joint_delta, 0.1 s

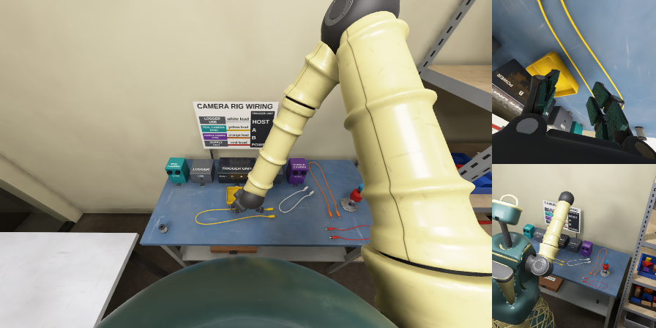R joints 124 -1 29 134 -153 -37 -60, 535 32 100, 40 22 -89, -70 70 -14, 60. Torso joints 732. Base. Camera 131 0 782, 70 0 -72, 0 -100 0

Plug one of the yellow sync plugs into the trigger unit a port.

R501520477505496500322500
